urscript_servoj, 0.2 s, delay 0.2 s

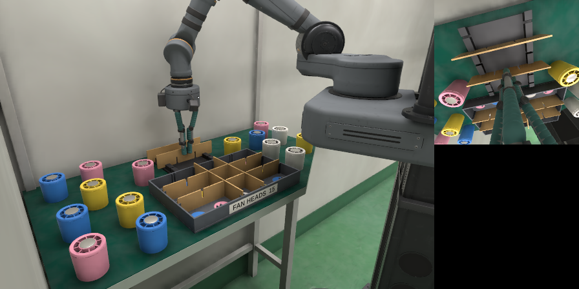R joints 33 -59 46 105 -8 33 9, 526 78 49, 0 0 -100, 15 -99 0, 7. Torso joints 782. Base. Camera 10 747 389, 48 -80 -36, -86 -51 -1
servoj([0.5816, -1.0378, 0.8045, 1.8385, -0.1440, 0.5823, 0.1516])
rq_move(240)
set_torso([0.782])
set_base([0.000, 0.000, 0.0000])

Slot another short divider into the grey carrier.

servoj([0.5543, -1.0385, 0.6772, 1.8604, -0.1762, 0.7121, 0.0444])
rq_move(255)
